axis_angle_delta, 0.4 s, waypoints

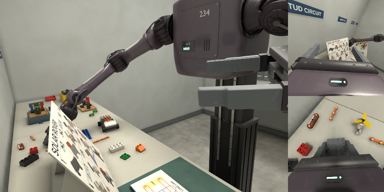R 580 -553 816, 40 -55 -73, -81 -59 0, 64. L 415 275 1189, 55 -83 -7, -81 -56 16, 110. Base. Camera 625 431 1233, -52 -82 -25, -84 55 -6

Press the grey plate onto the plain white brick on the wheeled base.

right position: -0.1 -0.1 -0.2; rotation: 0.22 0.96 -0.14 0.5; gripper: 5.3
left position: 0.1 -0.1 0.0; rotation: -0.25 0.80 0.55 0.1
base: 0.0 0.0 0.0
